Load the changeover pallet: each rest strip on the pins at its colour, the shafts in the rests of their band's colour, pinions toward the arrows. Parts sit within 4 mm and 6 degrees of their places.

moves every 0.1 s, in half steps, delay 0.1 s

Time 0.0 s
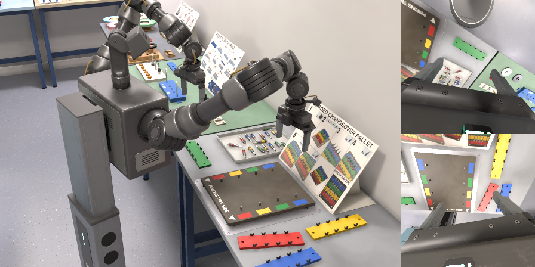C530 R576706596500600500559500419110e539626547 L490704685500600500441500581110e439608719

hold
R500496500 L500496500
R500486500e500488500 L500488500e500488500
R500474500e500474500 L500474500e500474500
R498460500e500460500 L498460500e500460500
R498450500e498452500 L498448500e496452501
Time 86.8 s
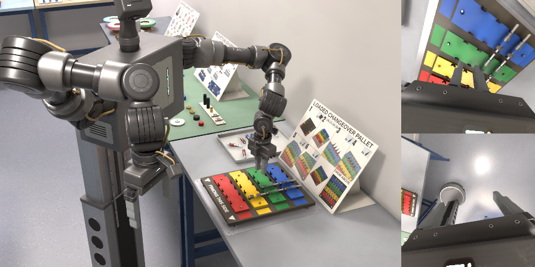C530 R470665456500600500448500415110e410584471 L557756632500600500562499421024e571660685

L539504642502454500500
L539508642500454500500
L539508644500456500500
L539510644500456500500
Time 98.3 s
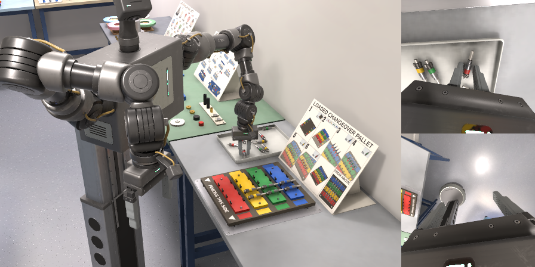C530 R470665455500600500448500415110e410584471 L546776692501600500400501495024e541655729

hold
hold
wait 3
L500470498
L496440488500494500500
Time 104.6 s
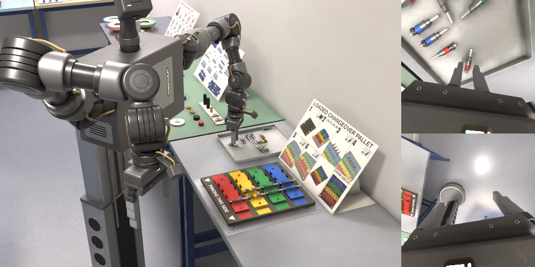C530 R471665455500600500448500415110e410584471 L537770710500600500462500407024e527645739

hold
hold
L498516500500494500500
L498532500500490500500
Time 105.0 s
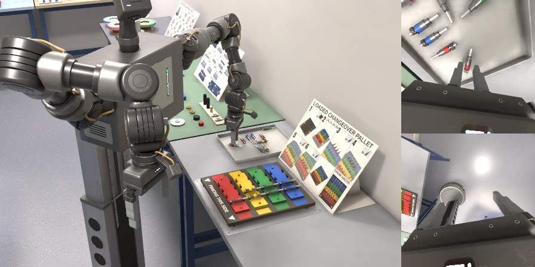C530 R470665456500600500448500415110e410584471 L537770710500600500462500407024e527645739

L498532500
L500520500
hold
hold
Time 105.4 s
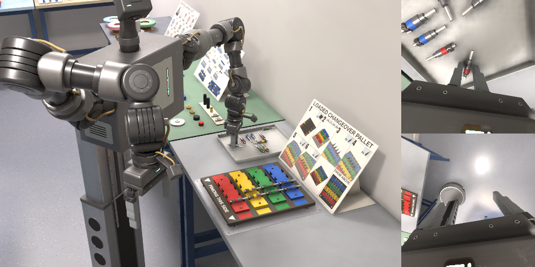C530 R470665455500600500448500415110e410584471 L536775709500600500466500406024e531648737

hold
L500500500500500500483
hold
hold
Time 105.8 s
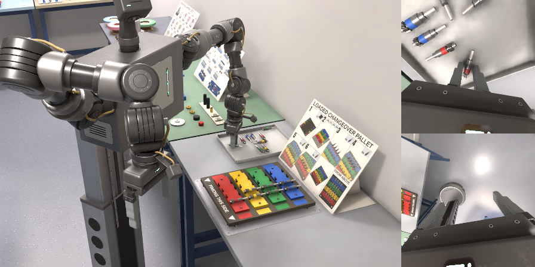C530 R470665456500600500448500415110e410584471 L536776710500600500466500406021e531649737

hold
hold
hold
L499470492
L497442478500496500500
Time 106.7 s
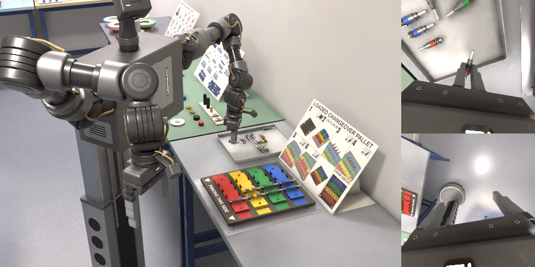C530 R470664456500600500448500415110e410584471 L535763695500600500476500403013e529646738

L490472344500472500500
L490476344500472500500
L487480342500470500500
L485482343500470500500e632552291
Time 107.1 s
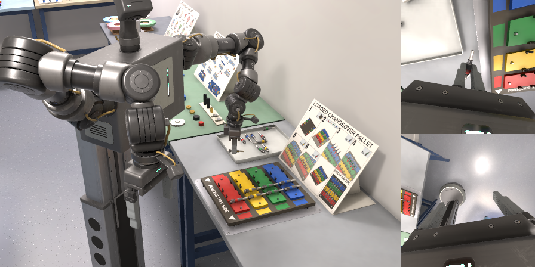C530 R471665456500600500448500415110e410584471 L533758665500600500494500400013e549657721

L485486343500470500500e611532272
L487490342502470500500e586514261
L485496343502470502500e553502269
L486504345500470500500e528484283
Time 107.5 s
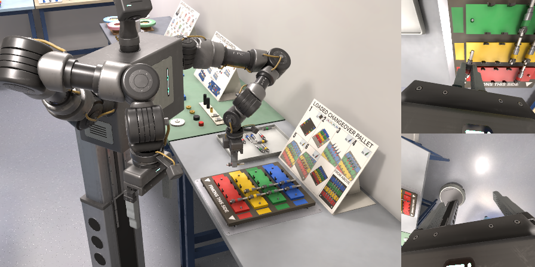C530 R470665455500600500448500415110e410584471 L531755635500600500513500401013e571665680

L485514351500472500500e506488312
L487526367500474500500e489504352
L490536409498482500500
L496542456498490500500
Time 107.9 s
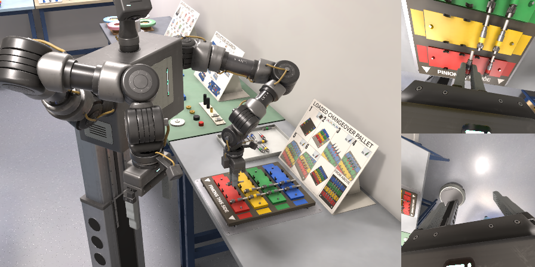C530 R470665455500600500448500415110e410584471 L528759608500600501531501405013e573664643

L499532490
L500518500
hold
hold
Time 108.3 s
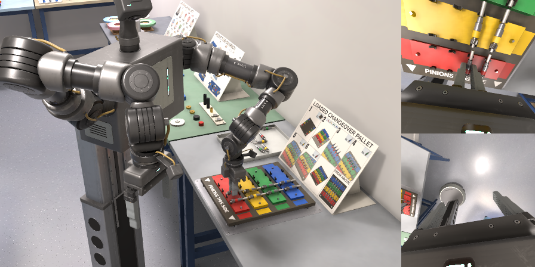C530 R471665456500600500448500415110e410584471 L528764605500600500533500406013e571669639

hold
hold
hold
L500508502
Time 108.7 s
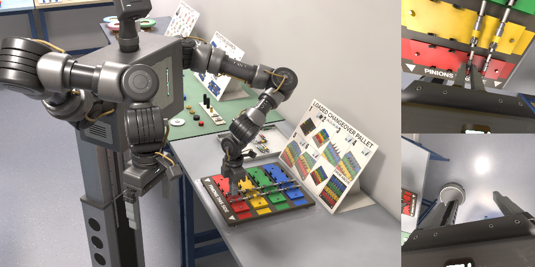C530 R470665455500600500448500415110e410584471 L528764605500600500533500406013e571669639

L498514502
L498514502
L500508500500500500511
hold
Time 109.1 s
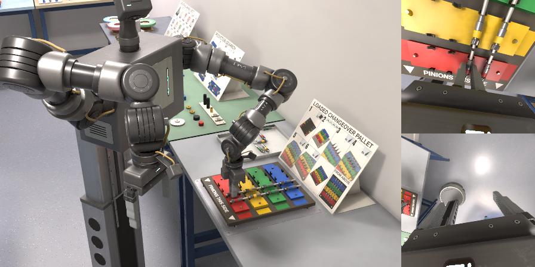C530 R470665456500600500448500415110e410584471 L528766605500600500533500406013e571671639

hold
hold
L500496500
L501470504
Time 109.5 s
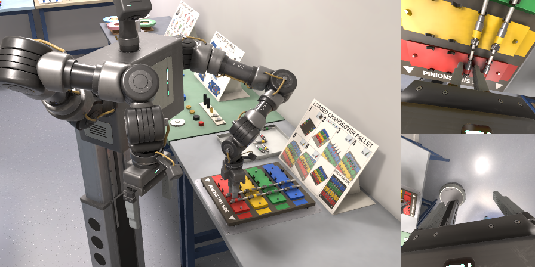C530 R470665455500600500448500415110e410584471 L528767605500600500533500406024e571671639

L504444516500494500500
L520440558500480500500
L536456604500462500500
L548478639500452500500e512466672
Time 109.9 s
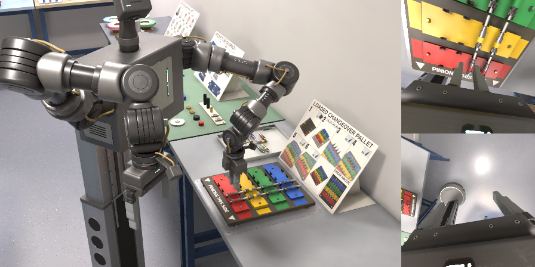C530 R470665455500600500448500415110e410584471 L530758611500600500541500409024e573665643

L552492649500448500500
L552500649500448500500
L547502645500448500500
L547504641500448500500
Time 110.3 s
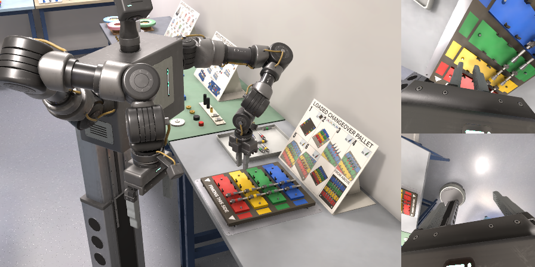C530 R471665456500600500448500415110e410584471 L540756639500600500569500428024e572659679

L547506641502448500500
L549508643502448500500
L551510647500448500500
L551512647500448500500
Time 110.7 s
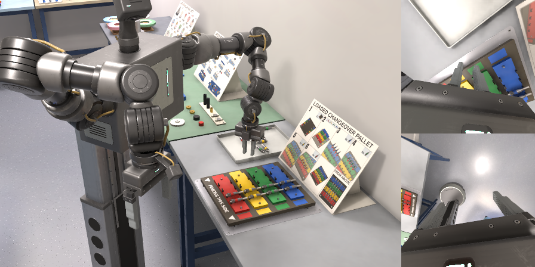C530 R470665455500600500448500415110e410584471 L549757666500600500590500456024e556654714

L551512645500450500500
L549514643500450498500
L549514643500448498500
L549516641500448498500
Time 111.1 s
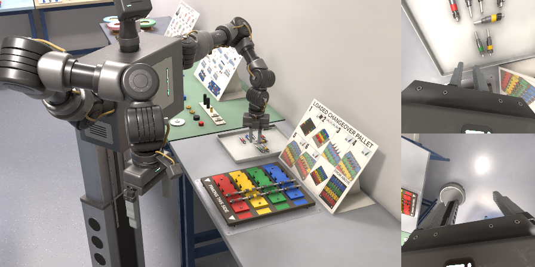C530 R470665456500600500448500415110e410584471 L558760694500600500599500488024e537649732

L551518641500448500500
L548524635502452500500
L544528621502456500500
L529536583502470500500
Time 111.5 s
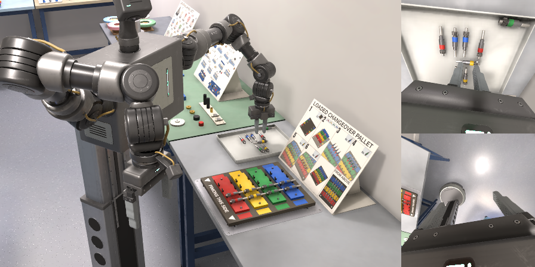C530 R470665456500600500448500415110e410584471 L568764721499600500598501522024e531647737

L515538540
L503528510
L500512500
L500500498500500498500
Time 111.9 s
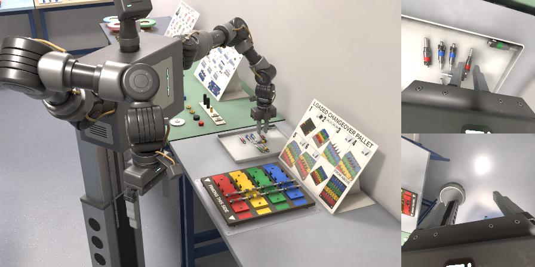C530 R470665456500600500448500415110e410584471 L570770729499600500595501531024e535649734

hold
hold
hold
L500518500
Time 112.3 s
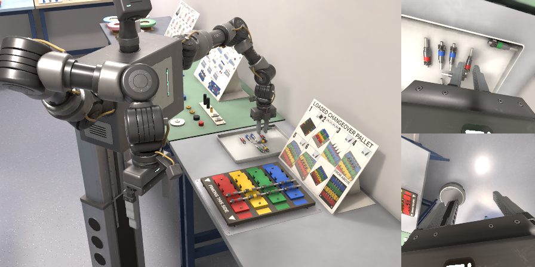C530 R470665456500600500448500415110e410584471 L570770729500600500595500531024e534649734

L500534500500498500500
L500534500
L500520500
hold
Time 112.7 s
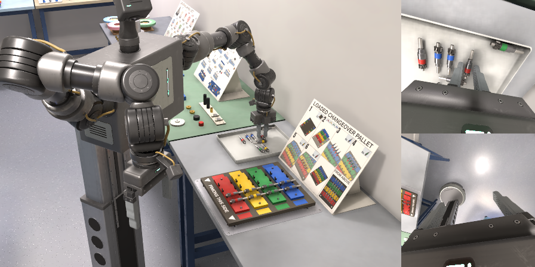C530 R470665455500600500448500415110e410584471 L571775729500600500595500532024e537652732

hold
hold
L500500500500500500483
hold
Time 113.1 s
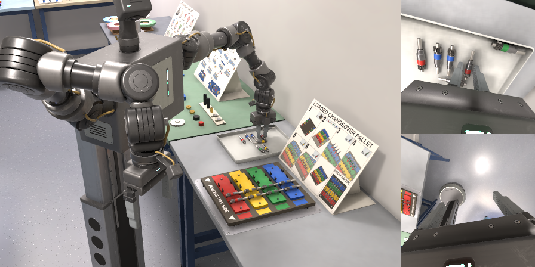C530 R470665456500600500448500415110e410584471 L570776729500600500595500532024e538652732

hold
hold
hold
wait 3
L497472496500502500500
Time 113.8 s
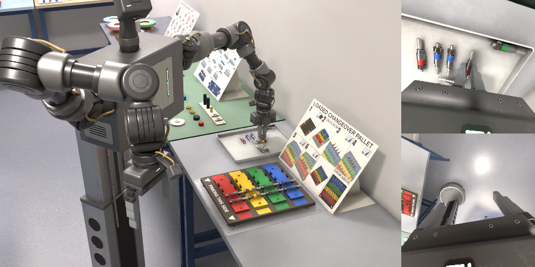C530 R470665456500600500448500415110e410584471 L570776729500600500595500532013e538652732

L494446487500506500500
L479436448500520500500
L459444404500536500500
L449456374500548500500
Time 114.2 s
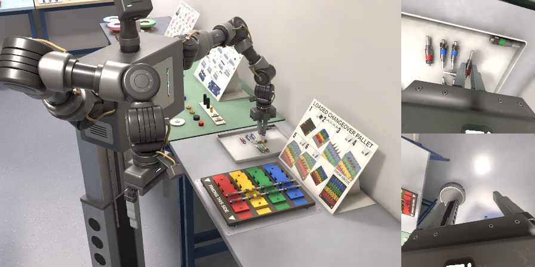C530 R471665456500600500448500415110e410584471 L569768726500600500596500528013e533648735

L446464368500552502500
L448474366500552502500
L448478368500552502500
L446480368498552500500
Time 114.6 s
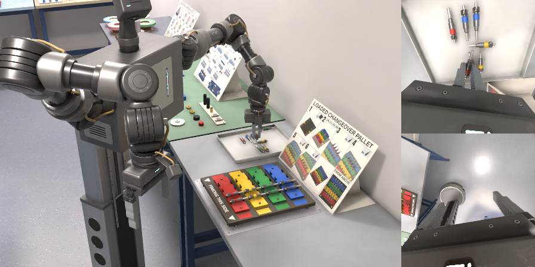C530 R470665455500600500448500415110e410584471 L559761701500600501600500495013e533647736

L444482366498552500500e569526443
L444484366500552500500e583532427
L448484364500554500500e596536401
L444490364500554502500e601544378
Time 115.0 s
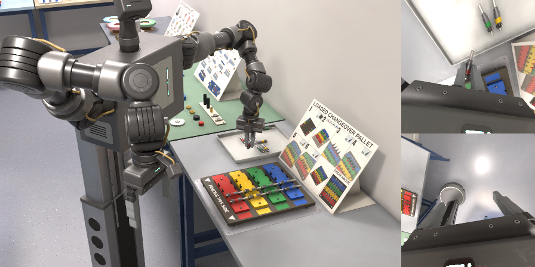C530 R470664456500600500448500415110e410584471 L549757676501600500592499461013e545652726

L446492364500552502500
L446496364500552502500
L446498364500552500500
L444502364500554500500e566530282
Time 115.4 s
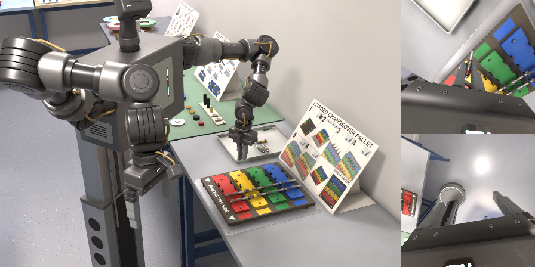C530 R470665456500600500448500415110e410584471 L539755650500600500573500431013e564661699

L444506366500552500500e545516276
L449516374500550500500e518518298
L453526387500544500500e495532337
L468536427500528500500e486540407
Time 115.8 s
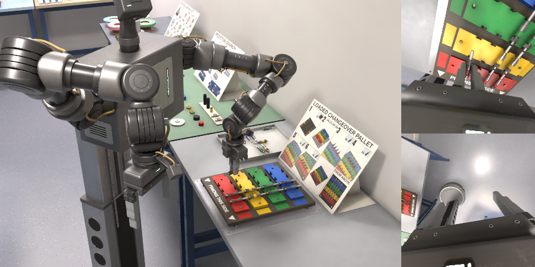C530 R470665455500600500448500415110e410584471 L529757624500600500545500411013e574666658

L484540468498514500500e485536466
L497530496
L500516502
hold
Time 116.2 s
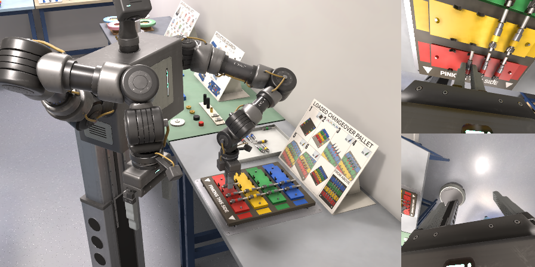C530 R470665455500600500448500415110e410584471 L524764614500600500532500405013e571672646

hold
hold
hold
hold
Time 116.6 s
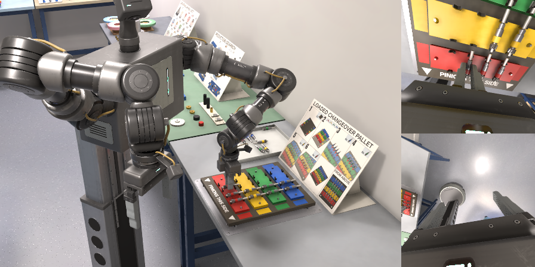C530 R470665455500600500448500415110e410584471 L524764614500600500533500405013e571673647

L500508502
L500516502
L500516500
L500508498500500500511
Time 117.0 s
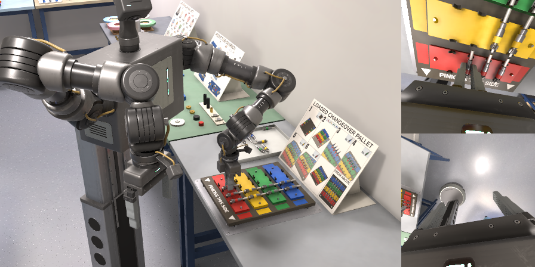C530 R470665456500600500448500415110e410584471 L524766614500600500533500405013e571674647

hold
hold
hold
L500496502
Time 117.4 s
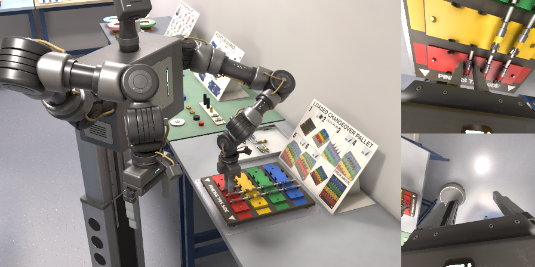C530 R470665455500600500448500415110e410584471 L524767614500600500533500405024e571675647

L501472504500498500500
L504450514500494500500
L513452555500476500500
L522470604500456500500
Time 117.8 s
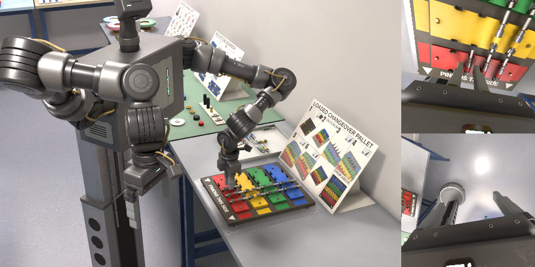C530 R470665455500600500448500415110e410584471 L525762615500600500534500406024e572671647

L528488638500444500500
L529498645500442500500e478476699
L529502645500440502500e451468708
L529504641500440500500e427460711
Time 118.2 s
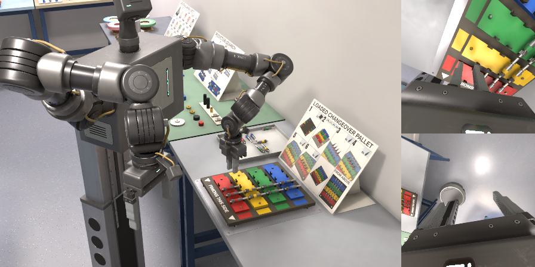C530 R470665455500600500448500415110e410584471 L529758637500600500562500422024e571667676

L528504640500440500500
L529506641502442500500
L529506641500442500500
L529508641500442500500
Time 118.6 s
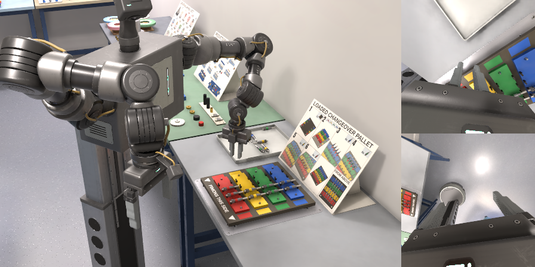C530 R470665455500600500448500415110e410584471 L535759664500600500588500452024e554658715

L531510641500440500500
L531510641500440500500
L530512639500440498500e411458558
L528514638500442498500e425468546
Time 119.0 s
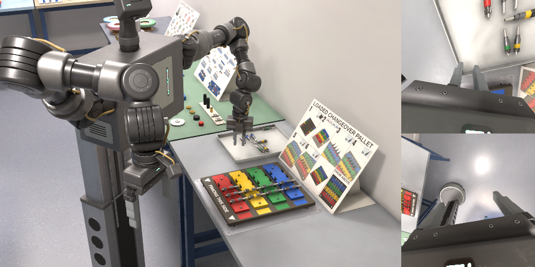C530 R470665456500600500448500415110e410584471 L541761692499600500599501490024e533648735

Re500504500 L527520632500446500500e447482529
L525524616500452500500
L518534576500468500500
L507538535502484500500
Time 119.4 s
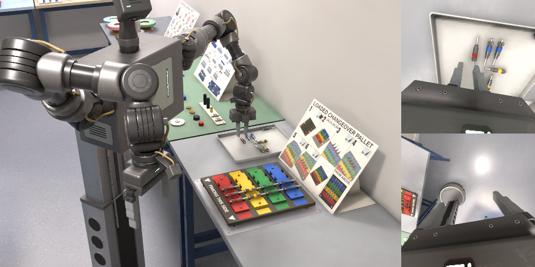C530 R470665456500600500448500415110e410584471 L546765717500600499597501526024e522643742

L501526508
L500510500
hold
hold
